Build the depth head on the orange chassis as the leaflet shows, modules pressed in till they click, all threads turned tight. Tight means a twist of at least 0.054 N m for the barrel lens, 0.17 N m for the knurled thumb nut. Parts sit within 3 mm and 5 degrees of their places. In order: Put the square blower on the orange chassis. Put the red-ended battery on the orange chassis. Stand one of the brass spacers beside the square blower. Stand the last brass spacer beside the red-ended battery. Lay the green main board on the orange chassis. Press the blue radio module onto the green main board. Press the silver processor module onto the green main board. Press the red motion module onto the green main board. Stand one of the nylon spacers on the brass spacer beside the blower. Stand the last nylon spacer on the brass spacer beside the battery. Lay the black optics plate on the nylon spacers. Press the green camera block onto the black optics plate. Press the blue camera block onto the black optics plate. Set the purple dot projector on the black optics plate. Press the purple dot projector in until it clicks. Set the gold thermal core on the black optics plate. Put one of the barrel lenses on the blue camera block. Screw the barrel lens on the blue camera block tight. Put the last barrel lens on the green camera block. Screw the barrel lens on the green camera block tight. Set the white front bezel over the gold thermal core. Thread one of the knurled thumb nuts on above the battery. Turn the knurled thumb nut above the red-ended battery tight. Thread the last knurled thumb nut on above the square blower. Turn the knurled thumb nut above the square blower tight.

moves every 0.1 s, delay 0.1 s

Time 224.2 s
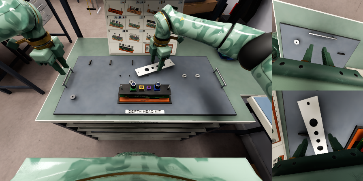C558 R527604351501600500539500408066e581544303 L422589330500600500502500600029e376541273 E500558

R499510500502500499500
R499511500
R500509500
R500506499
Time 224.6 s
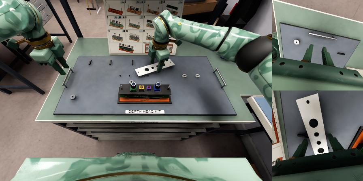C558 R527608351501600502539501408066e580546303 L422589330500600499502501600029e376541273 E500558

hold
hold
R500499500500500500460
R500499500500500500460
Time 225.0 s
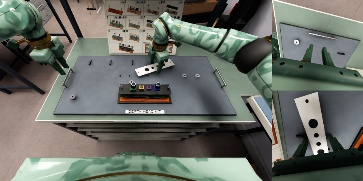C558 R527609351501600502539501408066e580547303 L422589330500600500502500600029e376541273 E500558

R500499499500500500460
R500499499500500500490
R500499500500500500490
R500499500500500500490
hold
